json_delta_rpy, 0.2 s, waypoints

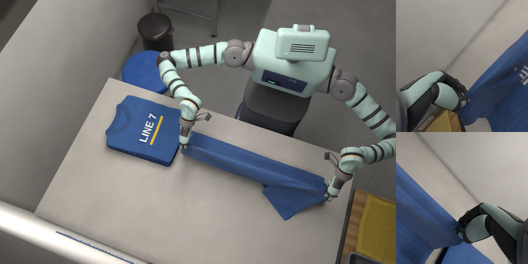R 510 -303 166, 0 0 -100, 100 0 0, 0, tips 14 36 102, 18 49 105, 4 47 105. L 503 305 166, 0 0 -100, -100 0 0, 1, tips 14 -35 103, 18 -49 105, 4 -48 104. Base. Camera 975 -47 1546, -36 -15 -92, -36 93 -2

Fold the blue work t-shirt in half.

{"right": {"position": {"x": -44.5, "y": 4.3, "z": 30.0}, "rotation": {"roll": 0.1, "pitch": -0.2, "yaw": 0.0}, "thumb": {"thumb_x": 3.5, "thumb_y": 25.8, "thumb_z": -15.5}, "index": {"index_x": -1.0, "index_y": -20.1, "index_z": -9.7}, "middle": {"middle_x": 0.6, "middle_y": -8.8, "middle_z": -4.5}}, "left": {"position": {"x": -40.9, "y": -5.0, "z": 30.0}, "rotation": {"roll": 0.3, "pitch": -0.4, "yaw": 0.1}, "grip": 0.00, "thumb": {"thumb_x": 3.1, "thumb_y": -27.6, "thumb_z": -15.7}, "index": {"index_x": -2.1, "index_y": 20.8, "index_z": -10.4}, "middle": {"middle_x": 0.4, "middle_y": 8.9, "middle_z": -4.5}}, "base": {"forward": 0.3, "left": 0.1, "turn_left": 0.1}}
